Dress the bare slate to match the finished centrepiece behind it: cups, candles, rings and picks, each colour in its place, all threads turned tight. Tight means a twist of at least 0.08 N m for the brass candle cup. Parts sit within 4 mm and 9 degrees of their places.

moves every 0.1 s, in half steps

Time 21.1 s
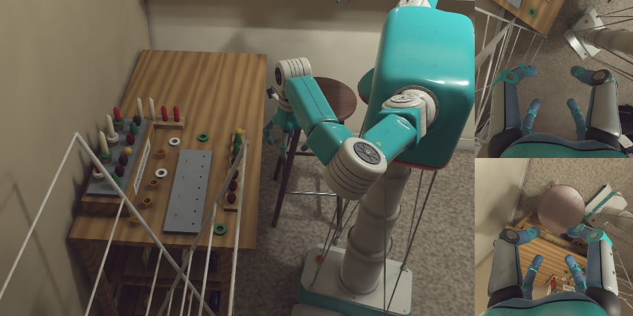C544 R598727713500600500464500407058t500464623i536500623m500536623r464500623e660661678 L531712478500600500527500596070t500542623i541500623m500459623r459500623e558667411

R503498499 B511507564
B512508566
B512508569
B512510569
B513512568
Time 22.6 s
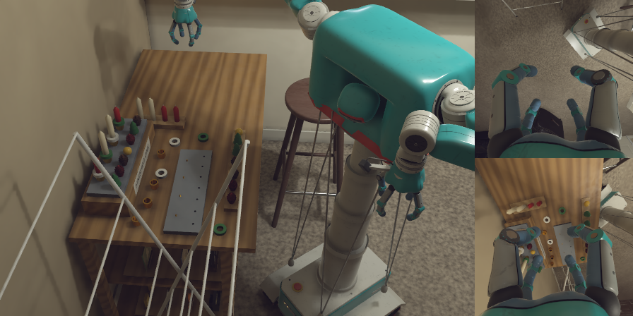C544 R451727630500600500549500413058t500464623i536500623m500536623r464500623e518661655 L590712428500600500443500582070t500542623i541500623m500459623r459500623e658667405

B513531541
B512532534
R501498503 L499496502 B510533527
B509534521
L500498500 B507535514
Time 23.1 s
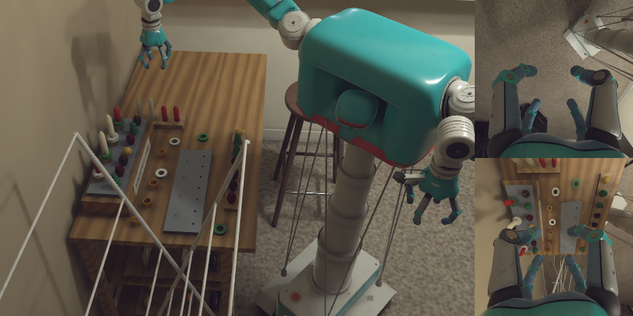C544 R430727595500600500565500424058t500464623i536500623m500536623r464500623e491661633 L605712424500600500428500570070t500542623i541500623m500459623r459500623e677667415

R502498501 B505536506
B504537502
B502538499
R503496503
hold
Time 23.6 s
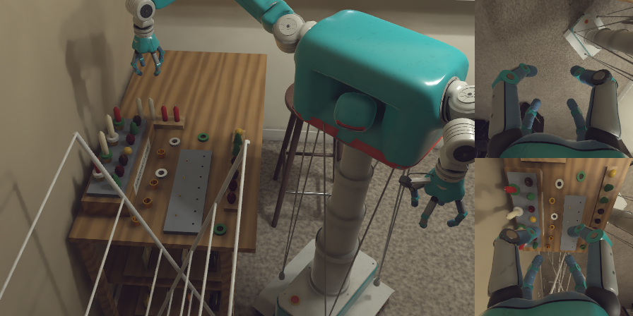C544 R427727589500600500567500426058t500464623i536500623m500536623r464500623e487661628 L607713423500600500426500568070t500542623i541500623m500459623r459500623e679667416

R503498503
hold
hold
B500500500
R502500501 L502500501
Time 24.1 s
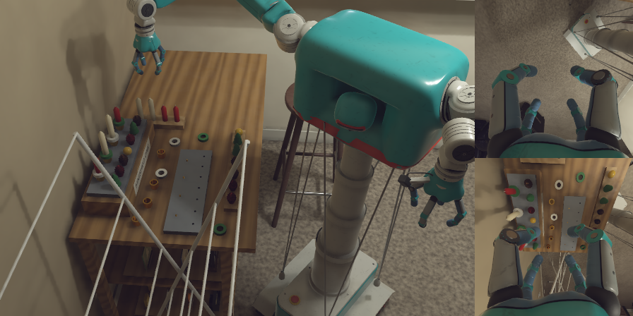C544 R428727590500600500566500425058t500464623i536500623m500536623r464500623e487661629 L606712423500600500427500568070t500542623i541500623m500459623r458500623e678667415

R502506501e500508500 L502508501e499516497
R500516500e499520497 L503516503e499530497
R499524497e497528497 L504524502e501536498
R499532497e499534497 L502530501e501542498
R499538497e498540499 L502540501e499550497
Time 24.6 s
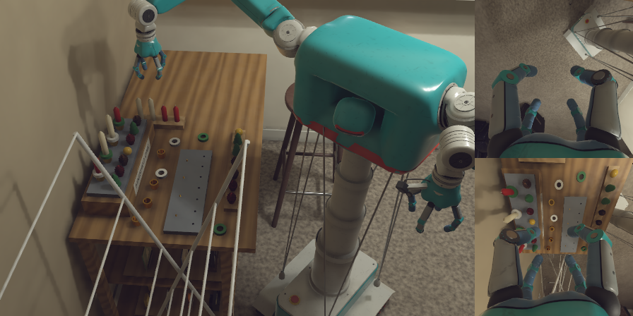C544 R427733589500600500566500425058t500464623i536500623m500536623r464500623e487666628 L606718423500600500427500568070t500542623i541500623m500459623r459500623e678675415

R502546501e498542499 L502548501e499552497
R501546503e499538497 L501546503e499550497
R502544505e501538498 L501542503e497550497
R503542503e502540501 L500542500e497550497
R502540501e502540501 L498542499e497548497
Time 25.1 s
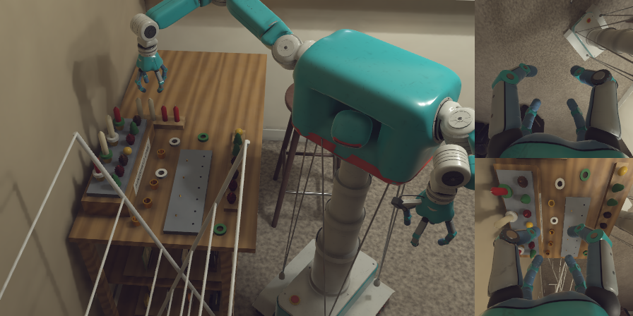C544 R427746589500600500567500425058t500464623i536500623m500536623r464500623e487677628 L607731423500600500427500568070t500542623i541500623m500459623r459500623e678689415

R501538503e502538501 L500538500e497546497
R502534505e503536499 L500534500e497542497
R501536503e501538498 L499536502e497544497
R502542501e499540497 L501540503e499548497
R501540498e499540497 L500540500e499546497
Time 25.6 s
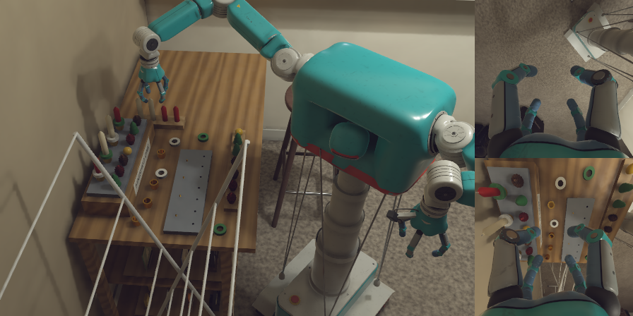C544 R427757589500600500567500425058t500464623i536500623m500536623r464500623e487688628 L607743423500600500426500568070t500542623i541500623m500459623r458500623e678701414

R502540501e499540497 L500540500e499546497
R502542501e499540497 L502542501e499548497
R502540501e499540497 L502540501e499546497
R499536502e501538498 L500536500e499542497
R499538502e499538497 L500538500e499544497
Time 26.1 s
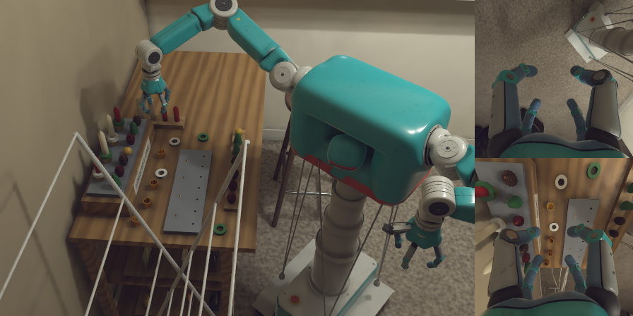C544 R428769589500600500567500426058t500464623i536500623m500536623r464500623e487699627 L607754423500600500427500568070t500542623i541500623m500459623r458500623e677714413

R500536500e499538497 L502536501e499544497
R502538501e499538497 L502538501e499544497
R502540501e499536497 L502540501e499544497
R500536500e500534496 L500536500e499540497
R500534500e500536496 L499534502e499540497
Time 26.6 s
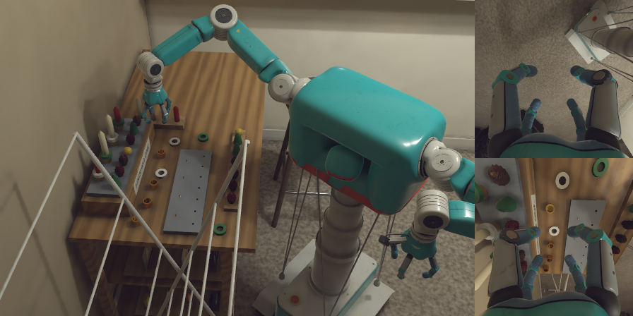C544 R427780589500600500567500425058t500464623i536500623m500536623r464500623e487708626 L607765423500600500426500568070t500542623i541500623m500459623r458500623e677725413

R501538503e500538496 L502538501e499544497
R502540501e500538496 L502540501e499548497
R502540501e500538496 L500540500e497548497
R502542501e500538496 L499542502e497548497
R500540500e500538496 L501540503e497548497
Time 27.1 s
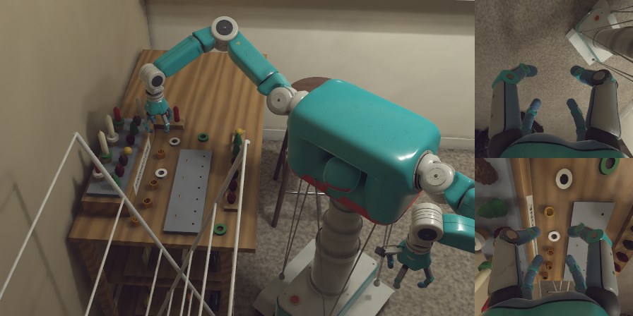C544 R428790589500600500567500426058t500464623i536500623m500536623r464500623e488719626 L607775423500600500426500568070t500542623i541500623m500459623r458500623e677738412

R500534500e500536496 L502534501e497546497
R500524500e502530496 L502524501e497540497
R501514503e503520497 L502516501e497528497
R501506503 Le499518497
L500500500
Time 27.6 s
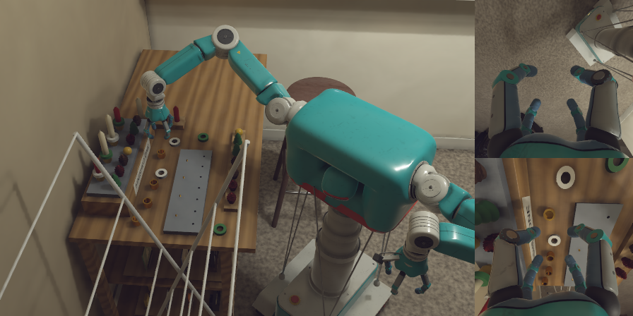C544 R427797590500600500567500425058t500464623i536500623m500536623r464500623e488725625 L607783423500600500427500568070t500542623i541500623m500459623r458500623e676747411

hold
hold
hold
hold
R500518504
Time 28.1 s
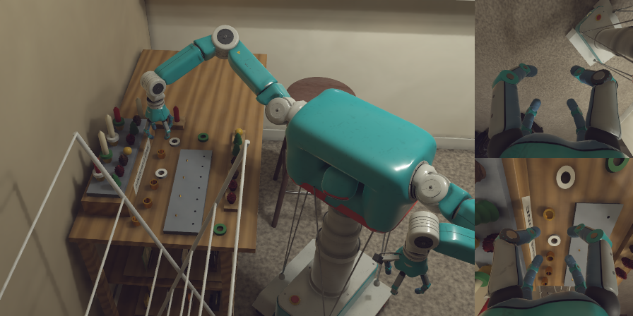C544 R427798590500600500567500426058t500464623i536500623m500536623r464500623e488725625 L607783423500600500426500568070t500542623i541500623m500459623r458500623e676747411

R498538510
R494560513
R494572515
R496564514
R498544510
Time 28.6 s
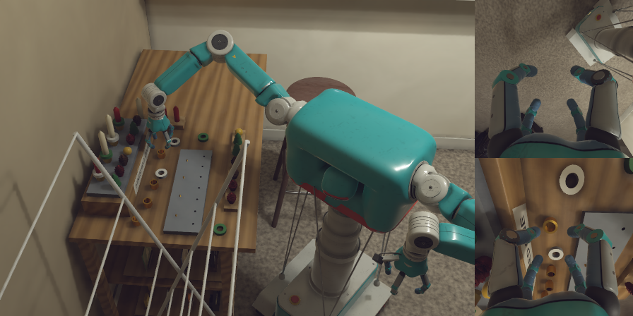C544 R426813593500600500567500426058t500464623i536500623m500536623r464500623e484730624 L607783423500600500427500568070t500542623i541500623m500459623r459500623e676747411

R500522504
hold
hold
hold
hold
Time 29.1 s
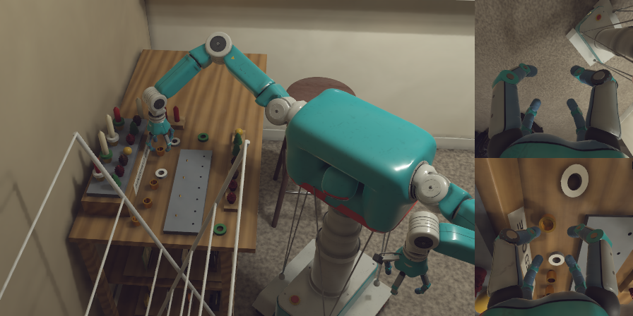C544 R426816593500600500567500426058t500464623i536500623m500536623r464500623e484731624 L607783423500600500426500568070t500542623i541500623m500459623r458500623e676747411

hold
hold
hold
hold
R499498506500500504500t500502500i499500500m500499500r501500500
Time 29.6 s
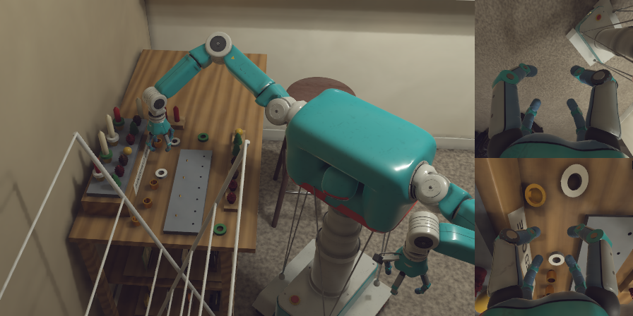C544 R426816593500600500567500426058t500464623i536500623m500536623r464500623e484731624 L607783423500600500426500568070t500542623i541500623m500459623r458500623e676747411

R500498515500500509500t500505499i493500499m500493499r507500499
R499498526502502516500t500503500i497500500m500497500r503500500
R500500535503502523500t500504499i493500499m500493499r507500499
R499500541503502528500t500511497i485500495m500485495r515500495
R498500543502502529500t500502500i497500500m500497500r503500500
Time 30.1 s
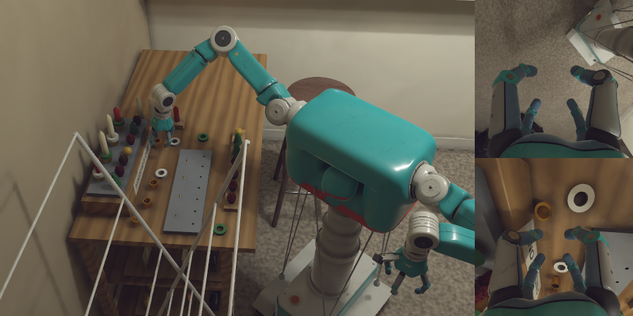C544 R425817601483599502565512425043t500471622i528500622m500528622r472500622e490724625 L607783423500600500426500568070t500542623i541500623m500459623r458500623e676747411

R499500541500502529500t500497502i504500502m500504502r496500502
R500500539500502524500t500494502
R500500530501500518500
R500500520501500513500
Ri501500500m500501500r499500500
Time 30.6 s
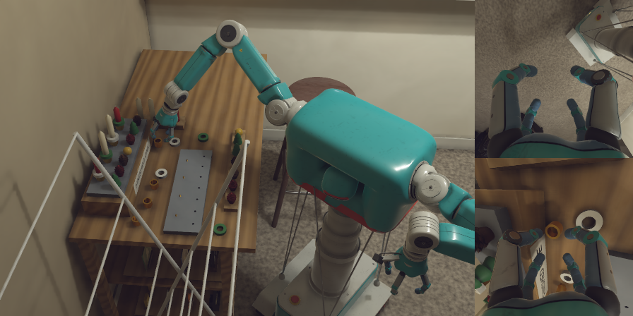C544 R424817609464593502561526425049t500468623i531500623m500531623r469500623e495718625 L607783423500600500426500568070t500542623i541500623m500459623r458500623e676747411

hold
hold
R491510505
R483526508
R484538506
